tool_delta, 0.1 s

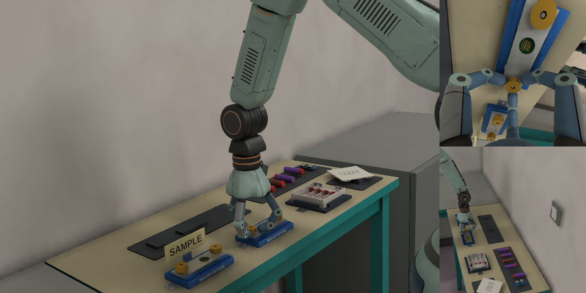R 31 463 1031, -1 100 0, 57 0 -82, 28, tips 0 -22 132, 19 11 133, -19 11 132. Base. Camera 485, -2 25 97, 100 8 0

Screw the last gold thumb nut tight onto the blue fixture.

R500500500500500514491t500505500i496498500m504498500 B500500500
